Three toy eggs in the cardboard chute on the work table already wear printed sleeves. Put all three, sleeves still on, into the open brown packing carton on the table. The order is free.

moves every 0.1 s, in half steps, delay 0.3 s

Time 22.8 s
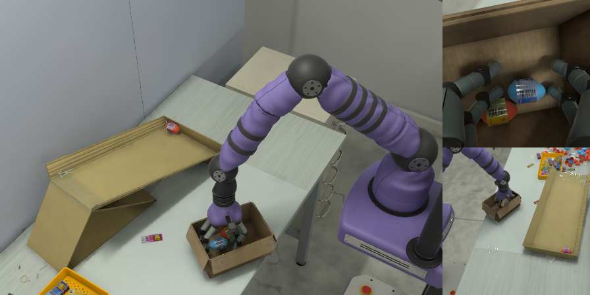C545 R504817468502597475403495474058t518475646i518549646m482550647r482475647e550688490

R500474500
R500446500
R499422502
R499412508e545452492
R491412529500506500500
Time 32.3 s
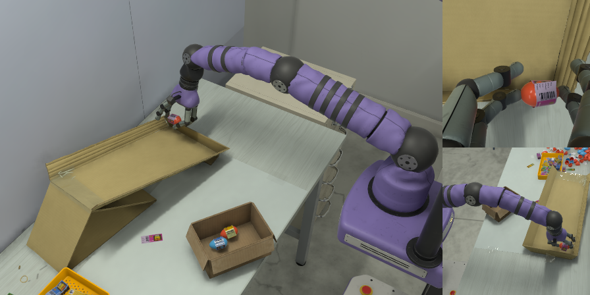C545 R467805576476596483420490559054t518501642i518572647m482562647r482499641e546724538

R539454423500482500500r500511495
R544454412500478500500r500512494e526406448
R545460409498476499500r500512493e527420451
R545468409498474499500r500512492e529430456
R545472409498474499500
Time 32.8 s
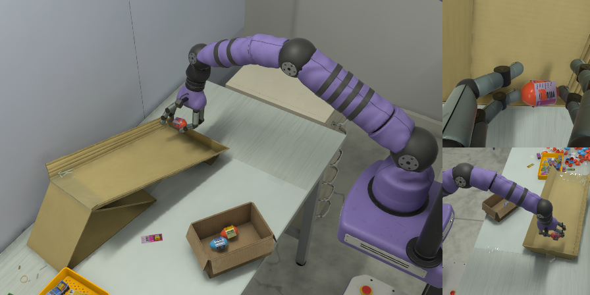C545 R474795561478595480413490548054t518501642i518572647m482561647r482499641e549705530

R546476407498472499500r500512492
R547480405498470499500
R548484403498470499500r500512493
R546488402498470499500
R547492405499470497500r500511494
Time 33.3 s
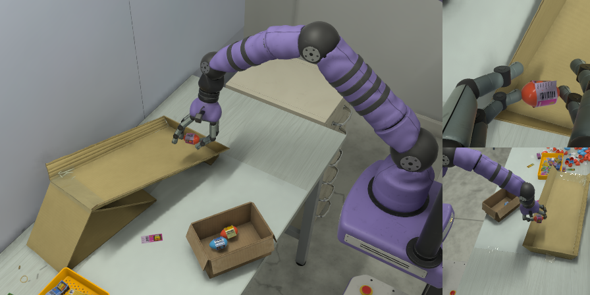C545 R488787532484595474403489522054t518501642i518572647m482562647r482500640e560682516

R547494405499470497500
R546498402498470499500r500511495
R544502401498472499500r500510495
R546506402498472499500
R545510404498474499500r500511494
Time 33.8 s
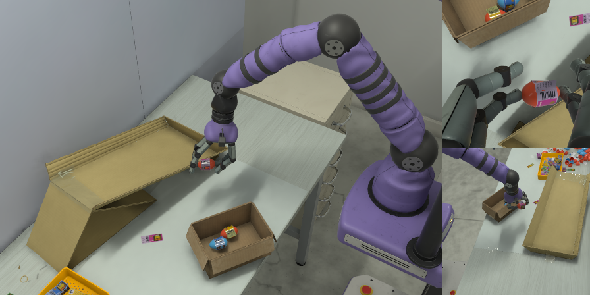C545 R501785505492595470401490493054t518501642i518572647m482562647r482500641e568673506

R542514405498476499500
R541520409498476499500e500496465
R537522418498480499500r500512493
R531522431499486497500
R524520447498490499500r500512492
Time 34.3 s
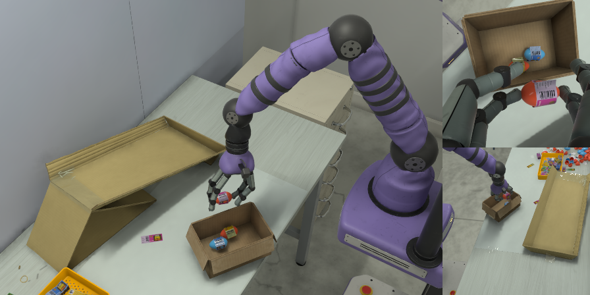C545 R512788481500595468405490472054t518501642i518572647m482562647r482500641e571670499

R515516461500494500500
R509508480
hold
R500500500r500511494
hold
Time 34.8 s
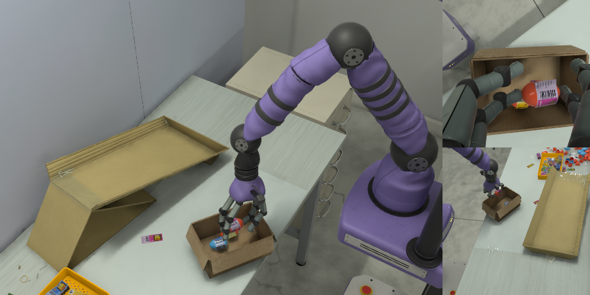C545 R519793466504595468408491461054t518501642i518572647m482562647r482500640e569670493

R500502500498500499500r500510495
R501522503489498495500r500510495
R500542504478498490500r500510496
R498552505471500487500
R498552504471500487500r500511495
R498556504478500490500r500512493
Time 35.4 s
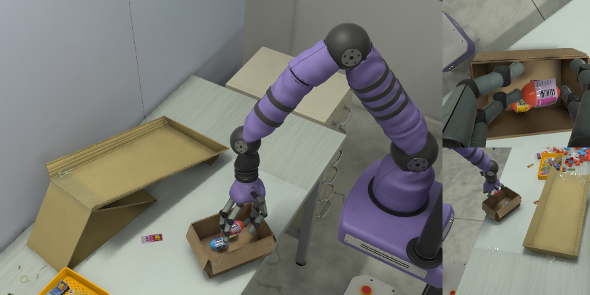C545 R519795466506593465408491461054t518501642i518572647m482562647r482500641e567672495

R499556502487500494500
R500550500r500511493
R500542500r500511493
R500530500
R500522500r500511493
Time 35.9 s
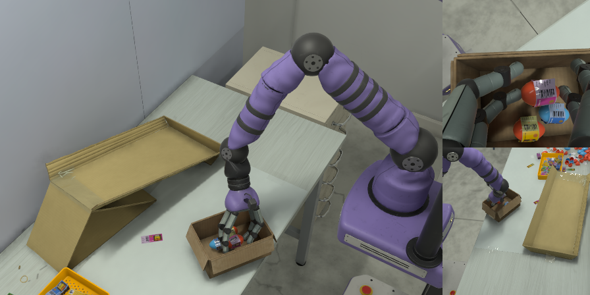C545 R519810466515583446408492463054t518501642i518572647m482562647r482500641e553688508

R502510501
Rr500511493
R500500500r500512492
hold
Rm500497502
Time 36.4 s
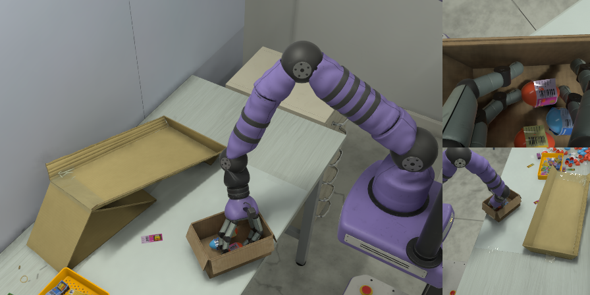C545 R519818466515582445407492463054t518501642i518572647m482562647r482500641e549693510

Rm500494503
Rm500494503r500510495
Rm500494503r500505498
Rm500494503r500501501
Rm500494503r500497503
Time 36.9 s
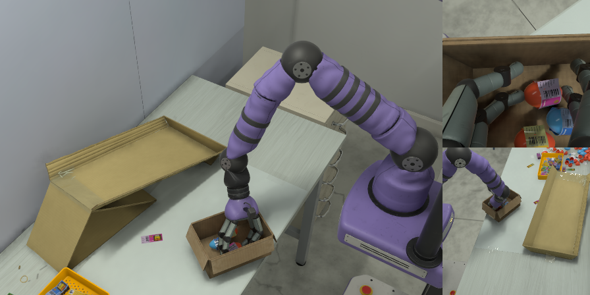C545 R519818466515583445407492463054t518501642i518572647m482567647r482504638e549693510

Rm500495503r500494505
Rm500499502r500493504
Rm500505499r500494502
Rm500511496r500499499
Rm500509496r500503497
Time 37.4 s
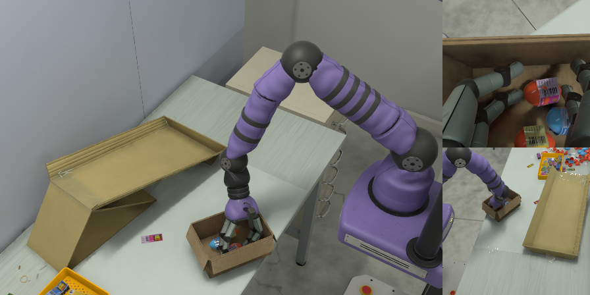C545 R519818466515583446407492463054t518501642i518572647m482566649r482501642e549693510

hold
Rm500501499r500503498
R500496500
R502484501
R505466502r500501500
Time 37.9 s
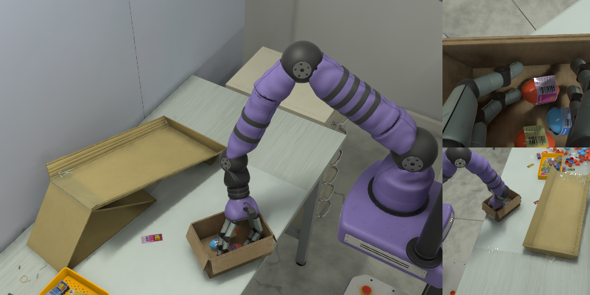C545 R519818466515583446407492463054t518501642i518572647m482575646r482499641e549693510

R505444502
R502426501
R500412500e547442479
R500406500e552442477
R501412498e550452481
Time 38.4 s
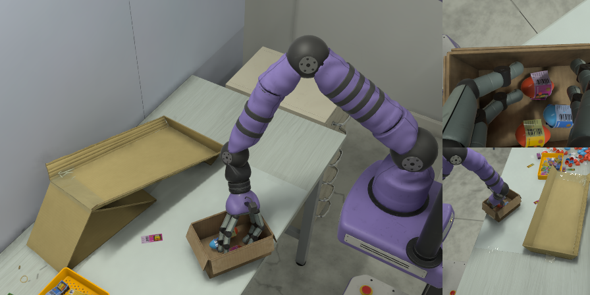C545 R519811466514583446407492463054t518501642i518572647m482575646r482501640e553688509

R502422501e544462485
R500436500
R500450500
R500472500
R500490500
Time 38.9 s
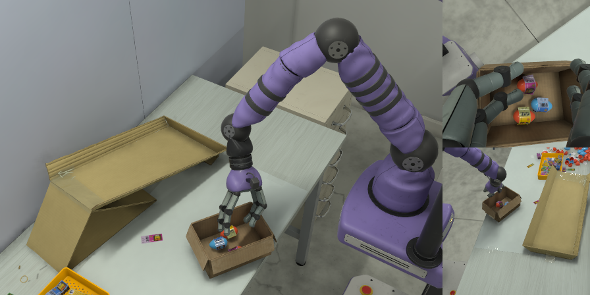C545 R519785467514583446407492463054t518501642i518572647m482575646r482501640e568672504

hold
hold
hold
hold
hold
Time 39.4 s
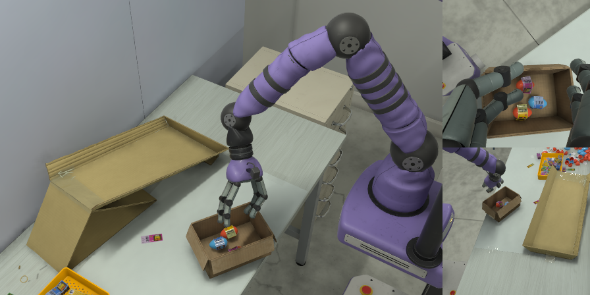C545 R519780467515583446407492463054t518501642i518572647m482575646r482501640e570671503

hold
hold
hold
hold
hold
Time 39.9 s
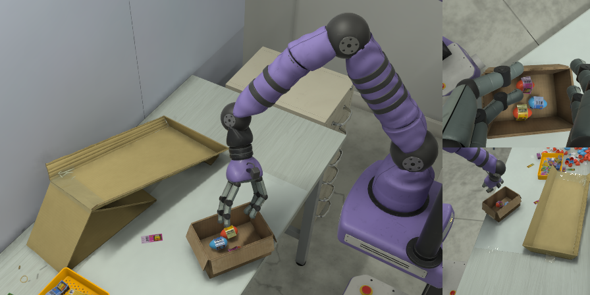C545 R519780467515583446407492463054t518501642i518572647m482575646r482501640e570671503

done
